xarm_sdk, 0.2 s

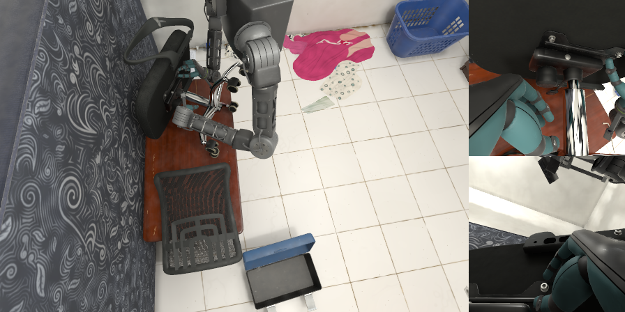R 295 -113 683, 97 11 20, -19 -9 98, 16, tips 14 23 124, 15 66 125, 6 43 72, -10 40 65. L 288 94 666, -69 -38 -62, -73 42 55, 22, tips 15 -29 124, 21 -66 126, 4 -66 125, -12 -66 122. Base. Camera 322 795 1839, -12 -32 -94, -95 32 1
right.set_servo_cartesian([295.4, -112.8, 683.5, 78.4, -3.8, 97.1])
right.set_gripper_position(142)
right.move_thumb(13.9, 23.2, 124.5)
right.move_index(14.9, 65.6, 125.5)
right.move_middle(6.0, 43.1, 71.5)
right.move_ring(-9.8, 40.1, 65.1)
left.set_servo_cartesian([287.7, 93.6, 666.5, 138.7, -34.2, -93.7])
left.set_gripper_position(198)
left.move_thumb(15.2, -28.5, 124.3)
left.move_index(21.0, -65.6, 125.7)
left.move_middle(4.1, -66.0, 125.2)
left.move_ring(-12.4, -66.2, 121.7)
base.move(0.0, 0.0, 0.0)

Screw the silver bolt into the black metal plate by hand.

right.set_servo_cartesian([293.4, -111.4, 684.5, 93.3, 10.4, 96.1])
right.set_gripper_position(125)
right.move_thumb(14.0, 26.2, 124.8)
right.move_index(14.6, 64.8, 125.3)
right.move_middle(6.0, 43.1, 72.7)
right.move_ring(-9.8, 40.2, 65.6)
left.set_servo_cartesian([288.0, 93.2, 666.7, 138.7, -34.2, -93.7])
left.move_thumb(15.2, -28.2, 124.4)
left.move_index(20.9, -65.6, 125.8)
left.move_middle(4.1, -65.7, 124.4)
left.move_ring(-12.5, -65.6, 121.7)
